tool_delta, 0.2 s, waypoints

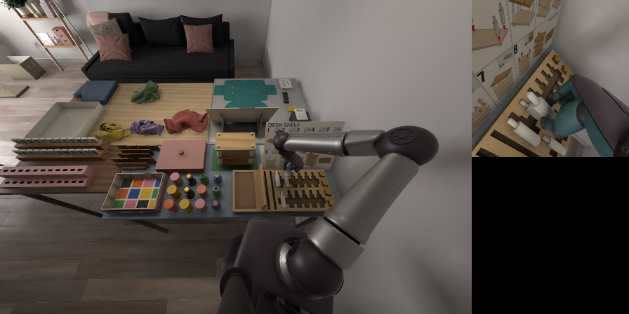R 279 735 392, -12 98 -16, 99 13 6, 10, tips 15 28 124, 15 62 125, 7 45 63, -10 43 56, -22 41 51. Camera 868, 0 84 53, 100 0 0

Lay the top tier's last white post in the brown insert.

R484546544499484504490t501515495i502486495m500499500r500499500l500500500
